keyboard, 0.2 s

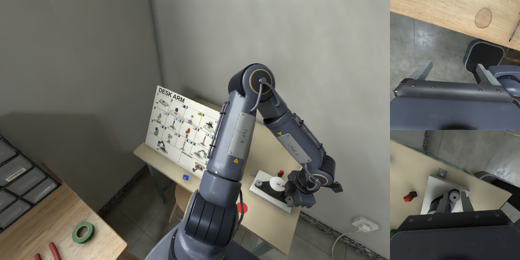R 355 673 260, 0 100 0, -12 0 -99, 29. L -445 481 -347, 0 100 0, 41 0 91, 110. Base. Camera 715, 0 74 67, 100 0 0

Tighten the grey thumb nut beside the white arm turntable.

R> d1 q22
